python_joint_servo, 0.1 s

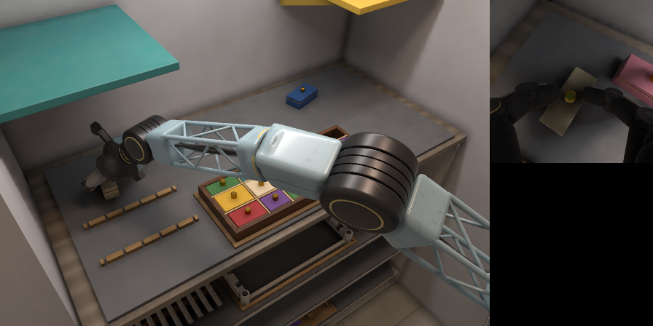R joints -26 52 -24 61 24 25 84, 1084 240 62, 71 8 -70, 13 -99 1, 25, tips 0 -26 158, 30 124 158, 0 23 160, -30 125 157. Torso joints 313. Camera 316 611 793, 46 -58 -67, -78 -63 0
arm.servo_j([-0.459, 0.901, -0.413, 1.072, 0.413, 0.433, 1.460])
arm.gripper.move(0.025)
arm.move_thumb(0.000, -0.026, 0.158)
arm.move_index(0.030, 0.124, 0.158)
arm.move_middle(0.000, 0.023, 0.160)
arm.move_ring(-0.030, 0.125, 0.157)
torso.move(0.313)

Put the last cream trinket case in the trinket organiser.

arm.servo_j([-0.460, 0.907, -0.411, 1.085, 0.413, 0.410, 1.455])
arm.gripper.move(0.018)
arm.move_thumb(0.000, -0.022, 0.158)
arm.move_index(0.030, 0.125, 0.157)
arm.move_middle(0.000, 0.018, 0.160)
